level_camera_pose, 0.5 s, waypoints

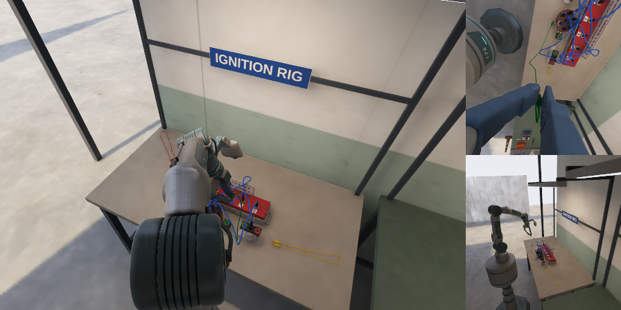R -2 687 488, 35 93 5, 42 -20 89, 8. Base. Camera 1179, 1 71 70, 100 -2 0
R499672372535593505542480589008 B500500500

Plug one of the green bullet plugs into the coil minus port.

R499672372535593505542480589000 B465442500
